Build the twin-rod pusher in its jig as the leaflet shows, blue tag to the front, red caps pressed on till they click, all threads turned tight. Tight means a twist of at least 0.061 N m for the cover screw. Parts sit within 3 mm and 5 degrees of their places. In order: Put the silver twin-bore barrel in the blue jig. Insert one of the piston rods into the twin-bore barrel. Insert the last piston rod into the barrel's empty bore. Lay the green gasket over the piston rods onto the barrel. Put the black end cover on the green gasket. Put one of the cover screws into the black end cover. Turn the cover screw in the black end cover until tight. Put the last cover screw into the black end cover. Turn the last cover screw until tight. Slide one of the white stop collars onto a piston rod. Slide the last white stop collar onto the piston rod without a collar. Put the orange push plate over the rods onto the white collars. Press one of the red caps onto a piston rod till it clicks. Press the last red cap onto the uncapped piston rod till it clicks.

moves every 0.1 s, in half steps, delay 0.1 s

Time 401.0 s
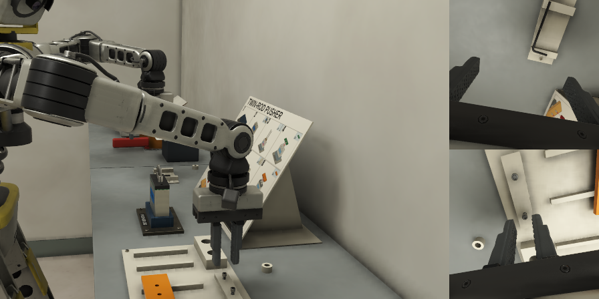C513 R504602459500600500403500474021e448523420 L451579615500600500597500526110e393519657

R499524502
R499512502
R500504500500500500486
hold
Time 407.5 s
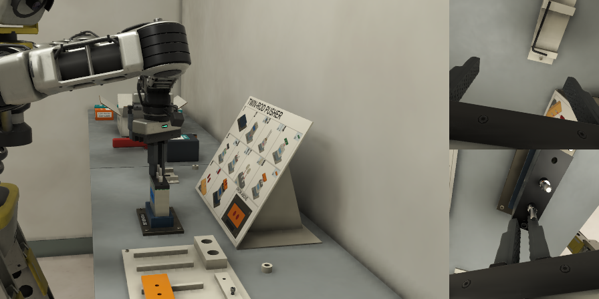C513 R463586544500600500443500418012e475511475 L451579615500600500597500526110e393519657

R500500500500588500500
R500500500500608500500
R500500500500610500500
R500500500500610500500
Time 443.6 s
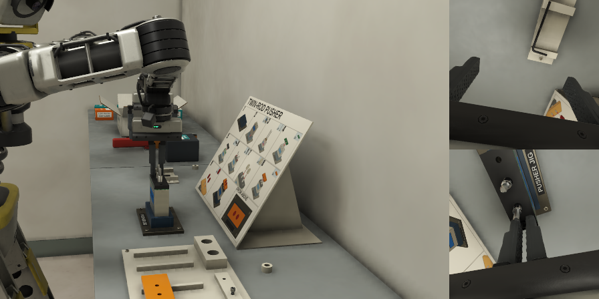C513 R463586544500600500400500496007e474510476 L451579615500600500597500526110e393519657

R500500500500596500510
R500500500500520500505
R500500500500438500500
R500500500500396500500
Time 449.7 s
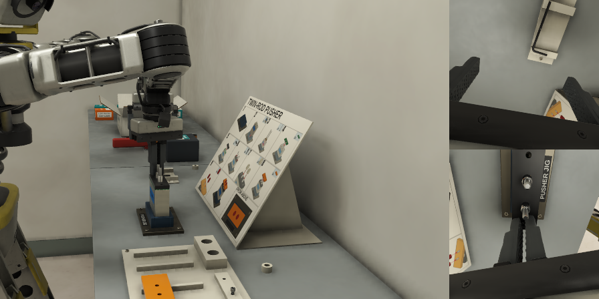C513 R463586544500600500415500447006e475512475 L451579615500600500597500526110e393519657

R500500500500500500508
hold
hold
hold
R500482500
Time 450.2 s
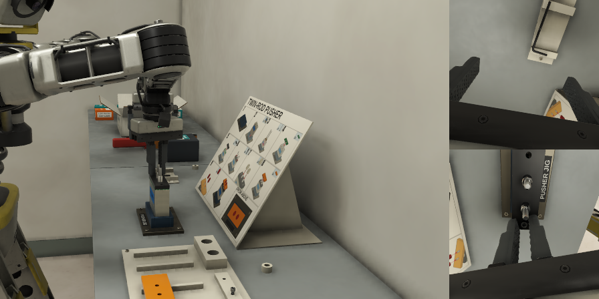C513 R463586544500600500415500447014e475512475 L451579615500600500597500526110e393519657

R500456500
R508446483500502500500
R520452457500504500503e487472448
R533468427500506500500
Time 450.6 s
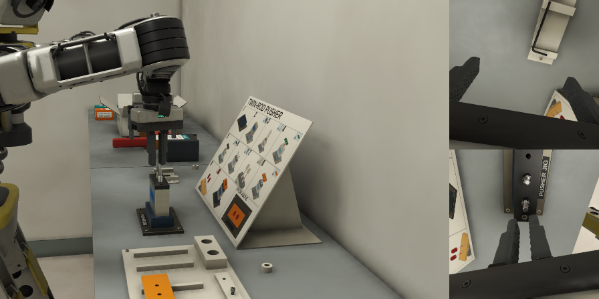C513 R464578542500600500415500448014e474508472 L451579616500600500597500526110e393519657

R541484403500508500504
R548498391500510500500
R550506388499510502504
R549510389499510502500
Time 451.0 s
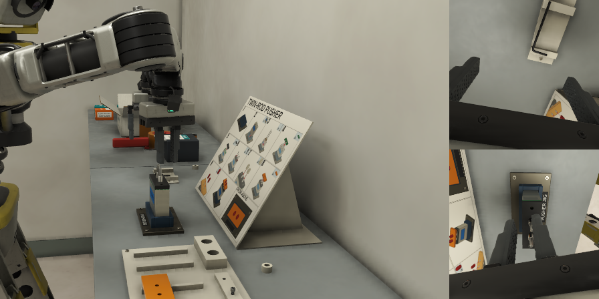C513 R473574523500600501412501453021e469508452 L451579615500600500597500526110e393519657

R549512389498510499503e451520412
R549516389498508499500e448522420
R549518389500508500500e446524429
R549520389500510500500
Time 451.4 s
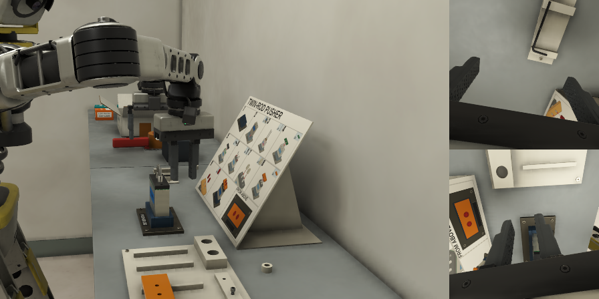C513 R483577499500600500409500459028e459513432 L451579615500600500597500526110e393519657

R550520392498510499500
R548526391497510500500
R550528392498510499503
R548534394500508500500
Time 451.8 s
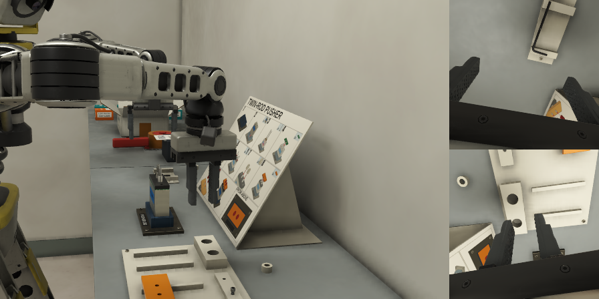C513 R494581476500600500406500466028e448519420 L451579615500600500597500526110e393519657

R546538397500508500500
R541544406498508499500
R535548421498508499500
R525550444e505504504
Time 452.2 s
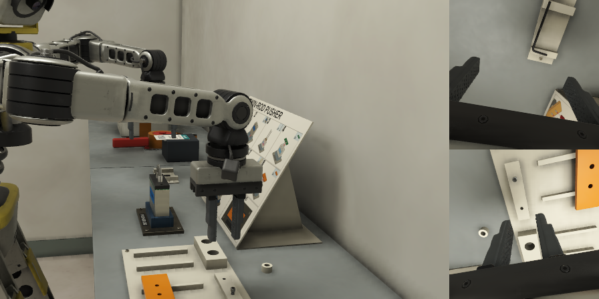C513 R504590454500600500404500472031e443523416 L451579615500600500597500526110e393519657

R516550469
R507536488
hold
hold
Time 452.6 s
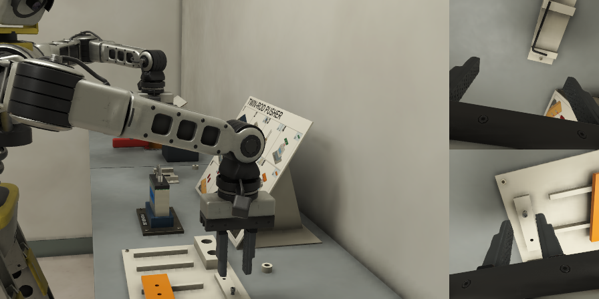C513 R508600445500600500404500474031e444525417 L451579615500600500597500526110e393519657

hold
hold
R502504501500500500490
R500518503
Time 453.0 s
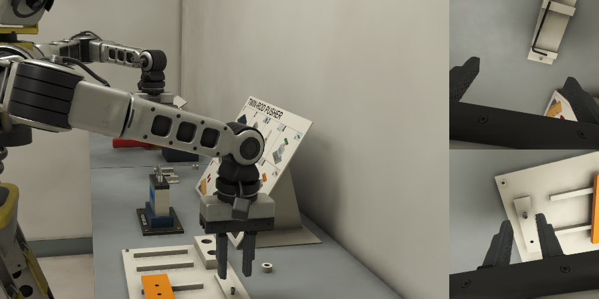C513 R508600445500600500404500474031e444525417 L451579615500600500597500526110e393519657

R498530503500502500500
R498530503
R499524502
R500514500
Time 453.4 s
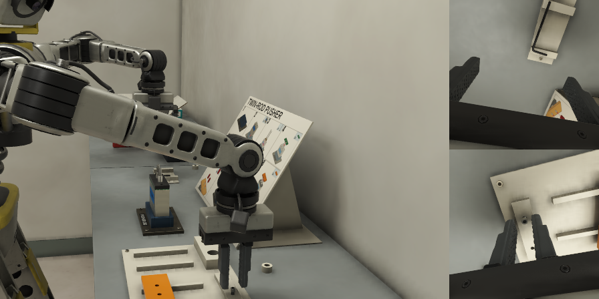C513 R507605446500600500403500474021e445526418 L451579615500600500597500526110e393519657

R498504499500500500486
R500500500
hold
hold
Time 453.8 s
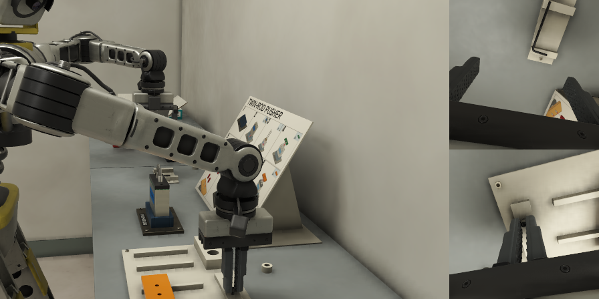C513 R507607446500600500403500474008e446526418 L451579615500600500597500526110e393519657

hold
R500500500500500500497
R500500500500500500504
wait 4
R499476502
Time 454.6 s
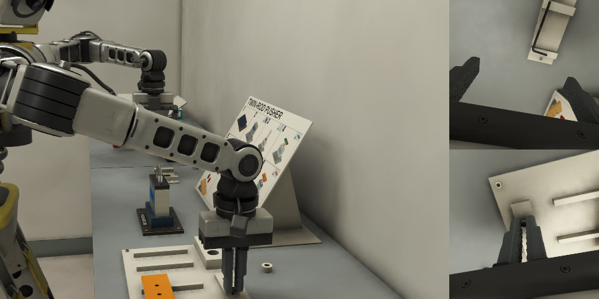C513 R507607446500600500403500474007e446526418 L451579615500600500597500526110e393519657

R496450509
R484434531
R473434555
R465438576
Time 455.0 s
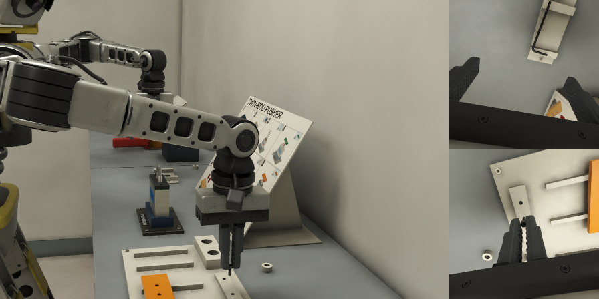C513 R505596451500600500403500474007e444525417 L451579615500600500597500526110e393519657

R457444590
R451452601e518478513
R450460605e529472525
R450466605
